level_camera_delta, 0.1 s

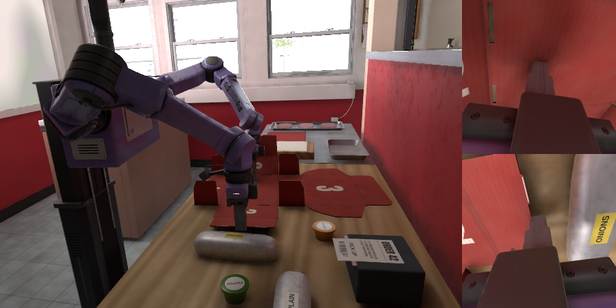R 2 409 732, 0 100 0, -14 0 -99, 0. L 56 428 1119, -3 97 -25, -13 -25 -96, 0. Base. Camera 1264, -2 29 96, 100 6 0

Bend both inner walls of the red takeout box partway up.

R505472524502500500500 L501506500499500500501 B500500500
